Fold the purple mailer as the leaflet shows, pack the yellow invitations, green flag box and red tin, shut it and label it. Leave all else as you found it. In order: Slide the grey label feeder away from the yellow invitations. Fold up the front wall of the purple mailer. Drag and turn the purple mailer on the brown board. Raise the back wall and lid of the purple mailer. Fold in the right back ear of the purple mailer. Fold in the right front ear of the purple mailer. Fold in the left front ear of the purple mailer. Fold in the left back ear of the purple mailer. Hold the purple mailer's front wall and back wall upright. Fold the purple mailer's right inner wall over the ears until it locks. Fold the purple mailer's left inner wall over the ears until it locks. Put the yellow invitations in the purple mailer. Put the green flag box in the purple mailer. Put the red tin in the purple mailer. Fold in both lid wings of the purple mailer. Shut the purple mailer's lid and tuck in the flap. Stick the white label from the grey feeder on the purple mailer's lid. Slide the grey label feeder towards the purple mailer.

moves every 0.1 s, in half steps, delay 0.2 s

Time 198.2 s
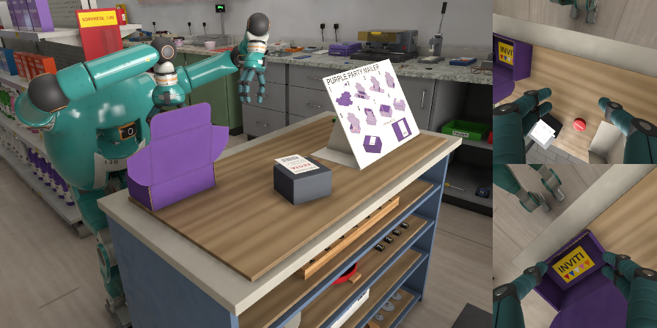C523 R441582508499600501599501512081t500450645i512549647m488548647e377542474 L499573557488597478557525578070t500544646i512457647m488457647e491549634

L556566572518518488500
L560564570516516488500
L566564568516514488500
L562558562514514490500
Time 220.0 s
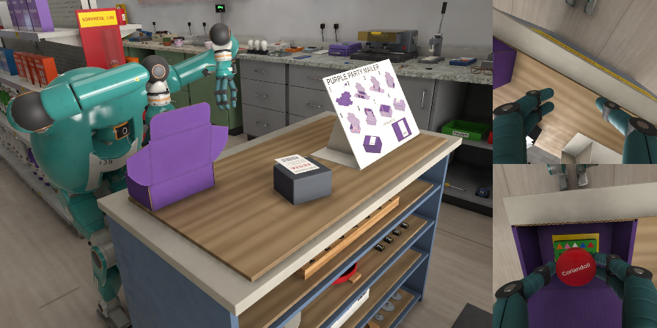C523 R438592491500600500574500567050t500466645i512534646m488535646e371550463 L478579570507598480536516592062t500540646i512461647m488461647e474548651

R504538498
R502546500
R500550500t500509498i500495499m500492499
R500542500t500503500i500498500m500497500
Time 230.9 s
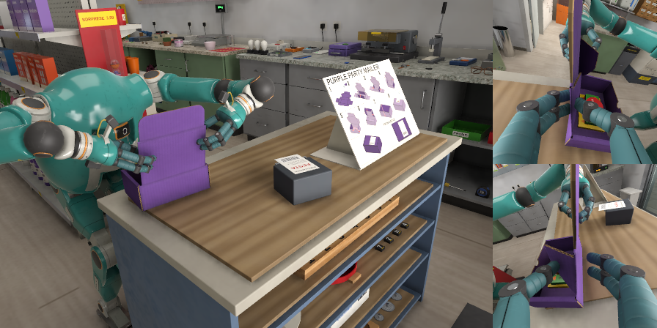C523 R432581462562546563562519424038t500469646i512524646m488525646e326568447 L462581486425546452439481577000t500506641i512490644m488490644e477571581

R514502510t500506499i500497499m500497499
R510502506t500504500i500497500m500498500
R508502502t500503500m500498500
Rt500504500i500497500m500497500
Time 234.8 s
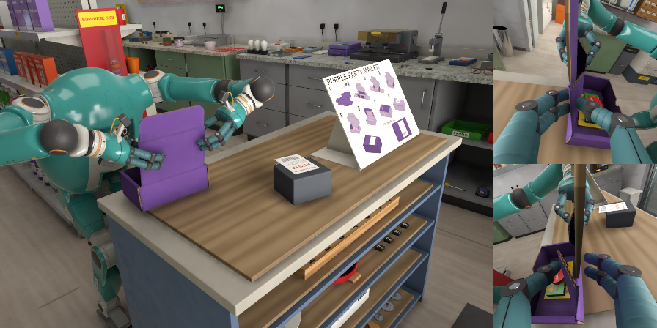C523 R437581465563546563562519424032t500472646i512521646m488522646e329569447 L462581486425546452439481577007t500510643i512486646m488487645e477571581

R494500496t500492500 Lt500513503i500493501m500493501
R492500496 L502500502t500519502i500490501m500489501
R488500494t500497500 L504500506t500518500i500492500
R486500492t500499500 L508500508t500516499
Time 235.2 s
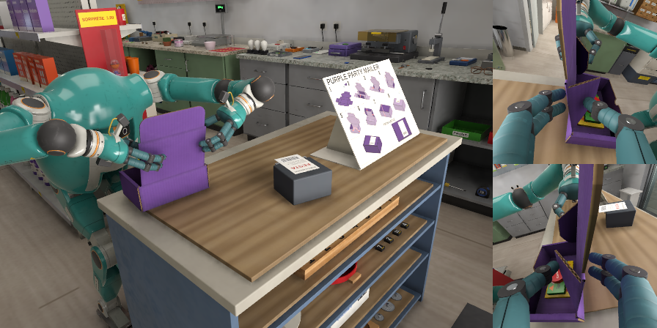C523 R436581465563546563562519424045t500467646i512529646m488529647e329569447 L462581487425546452439481577028t500523645i512477646m488478646e477571581

R486498492t500498500i500503500m500503500 L510500510t500501500
R482498488 L510500512t500494500
R476500482e480490500 L510498512t500499500i500498500m500498500e504494512
R466500472 L516498516t500498500i500497500m500497500e506490508
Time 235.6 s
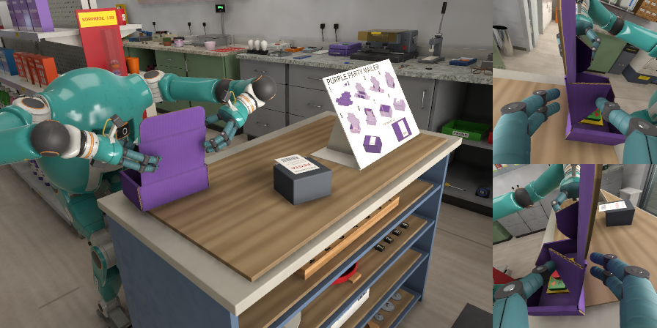C523 R433581463563546563562519424051t500463646i512531646m488531647e325569447 L464581489425546452439481577051t500538645i512470646m488470647e478571583

R454500462t500502499 L524500520
R448500456t500503500 L534502530
R450500458t500503500 L544500538
R468500474 L552498544
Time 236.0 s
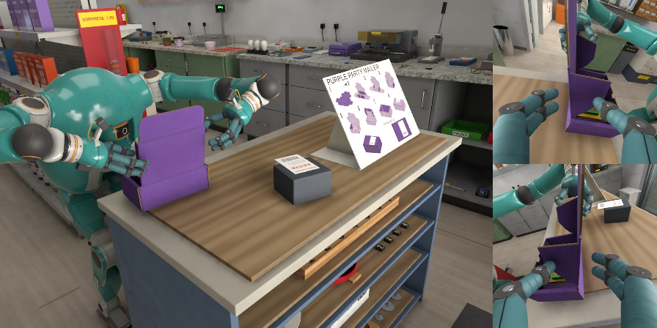C523 R426581457563546563562519424053t500462646i512533646m488533647e320567447 L468581492425546452439481577051t500536645i512468646m488468647e479570585

L550500542
L532500526
L510500510
hold
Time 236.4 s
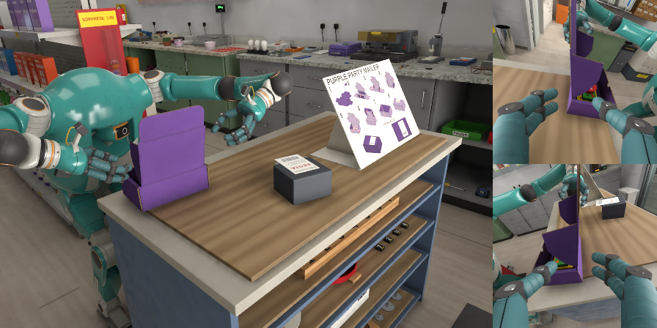C523 R419581451563546563562519424050t500465646i512533646m488533647e316566448 L479581501425546452439481577051t500535645i512467646m488467647e480570588

hold
hold
Lt500504500i500495500m500495500
Lt500512500i500487500m500487500
Lt500520500i500479500m500479500
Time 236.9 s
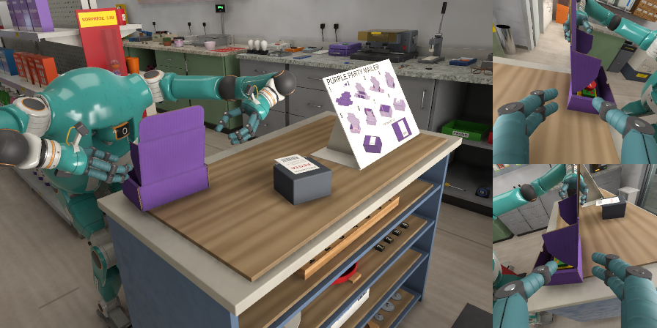C523 R419581452563546563562519424050t500465646i512533646m488533647e316566448 L479581502425546452439481577051t500535645i512467646m488467647e480570589

Lt500523500i500474500m500474500
Lt500527500i500475500m500472500
Lt500527498i500476498m500476498
Lt500528491i500472491m500472491
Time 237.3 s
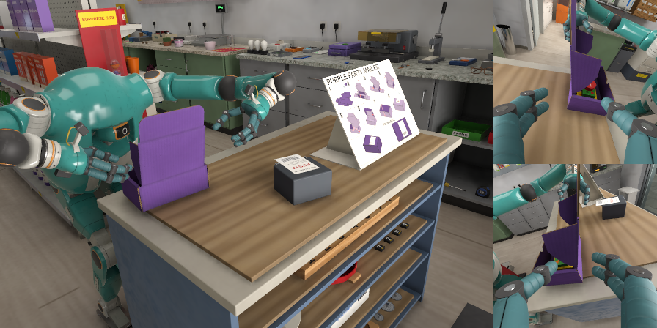C523 R419581452563546563562519424050t500465646i512533646m488533647e316566448 L479581501425546452439481577087t500552646i512448647m488449647e480570589

Lt500527485i500470485m500472485
Lt500523482i500472483m500472483
Lt500516487
Lt500509491
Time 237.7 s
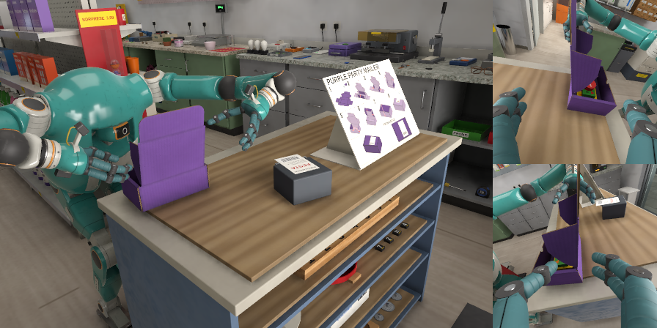C523 R419581452563546563562519424050t500465646i512533646m488533647e316566448 L479581501425546452439481577126t500589637i512412638m488412638e480570589

hold
R498500500498498498500t500504500i500496500m500496500 L498506502t500502498
R498498498486490484500t500512500i500489500m500489500 L480532510498502492500
R498494494470480468500t500507498i500495499m500495499 L458560522494504486500e520534568
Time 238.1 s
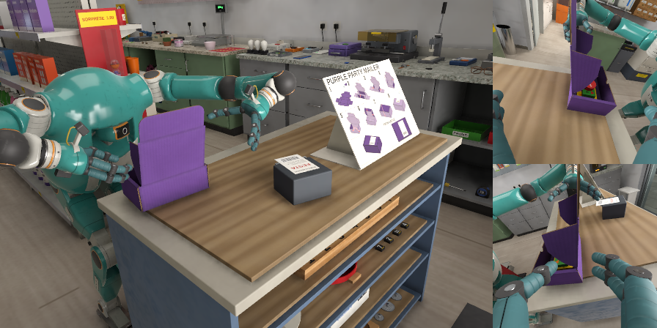C523 R419581452563546563562519424050t500465646i512533646m488533647e316566448 L479581501425546452439481577126t500600626i512400630m488398629e480570589

R498492496462474462500t500502500i500498500m500498500 L448574530492504484500e519538582
R498486498460472462500t500502500i500499500m500499500 L448576530492504482500
R498480500460472464500t500513497i500491498m500490498 L448574530492504482500
R498476504460474464500t500502500i500498500m500497500e498490500 L450570528492504484500
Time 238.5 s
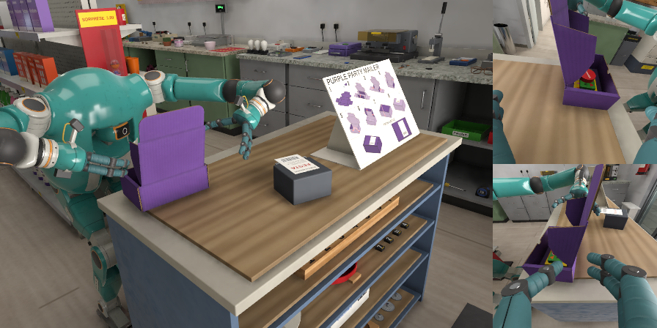C523 R418579451563546562574487434037t500473645i512527646m488527646e316568448 L471594506429551452439491579126t500601626i512400630m488397628e484578604

R500464510460474466500t500502500i500499500m500498500e498488502 L468542518496502490500
R500452514458474466500t500509498i500493499m500493499e504486500
R504442520456474468500t500499501i500499501m500500501
R508434526456474470500t500504500i500497500m500496500 L500502498500502500500
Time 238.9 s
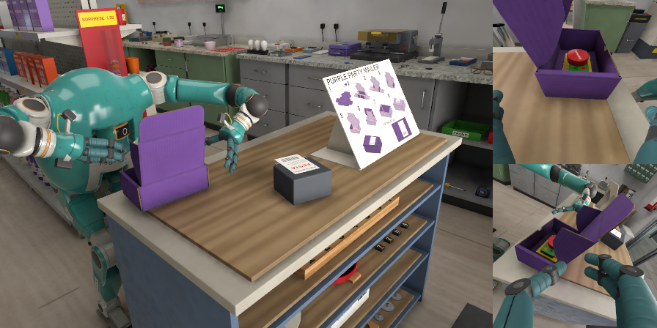C523 R418572452564549560576450459028t500478645i512523646m488522646e316565448 L462605511434556450440500580126t500601626i512400630m488397628e484581612

R514422532456470470500t500494502i500503501m500503501
R518416534456468472500t500496501i500502501 L500500500
R524420534458468474500
R530426534460466476500
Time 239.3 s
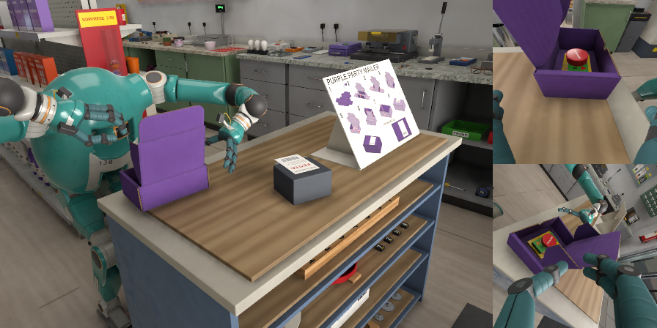C523 R420557458563554556567426497023t500480645i512520646m488520646e323561448 L462606511433556451441500581126t500601626i512400630m488397628e484582612

R534440530460462476500e570464510
R536452524460460476500
R534466518462460478500
R536476514464460478500
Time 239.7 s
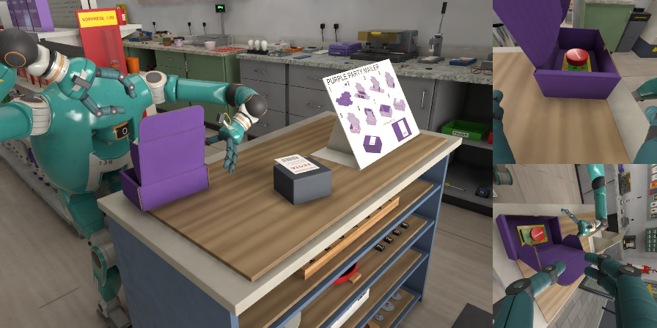C523 R427543465558560554547420538027t500477645i512522647m488521646e339554449 L462606511433556451441500581126t500601626i512400630m488397628e484582612

R536488508464460476500
R536496504464458476500
R534502500464458474500
R534508498464458474500
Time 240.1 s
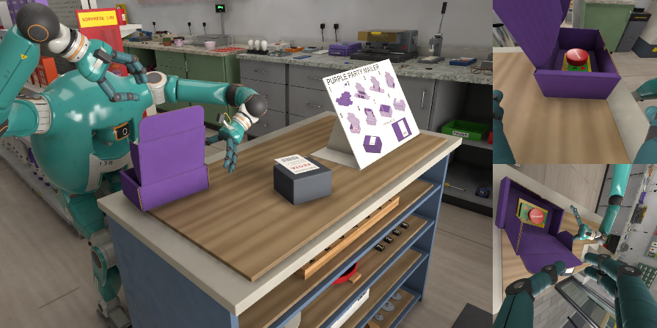C523 R434538467552566553518430569027t500477645i512522647m488521646e352550454 L462606511433556451441500581126t500601626i512400630m488397628e484582612

R534514496466458474500
R534518494466458474500
R532524492466458472500
R530526490468456472500
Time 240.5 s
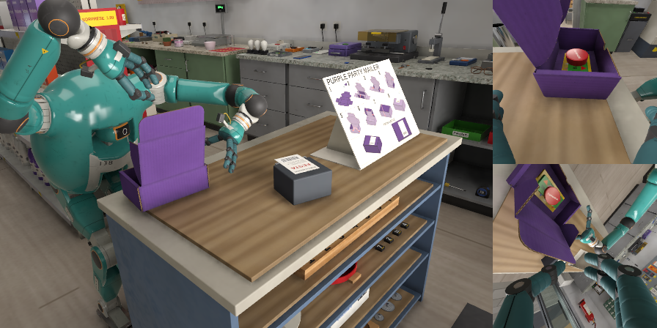C523 R441540467549570552486448584027t500477645i512522647m488521646e359548457 L462606511433556451441500581126t500601626i512400630m488397628e484582612

R530526488468456472500
R530526490470460472500e516500508
R518516494482476482500
R506506498494492494500 L500500500
